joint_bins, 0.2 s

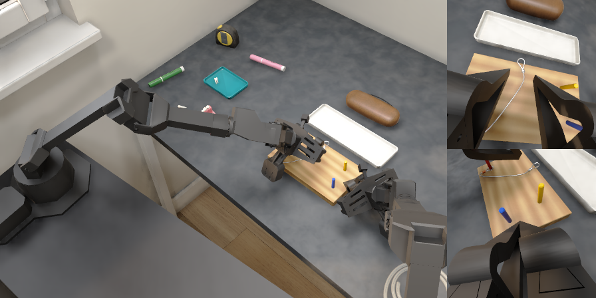R joints 28 39 99 86 30 61, 500 -123 40, 26 70 -66, 95 -32 4, 0. L joints 51 57 53 139 -43 66, 552 5 63, 67 -12 -73, -16 -99 1, 34. Camera -187 -449 1100, 44 47 -77, 63 -77 -11

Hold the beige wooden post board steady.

128 128 128 128 128 129 0 128 130 126 128 128 128 132
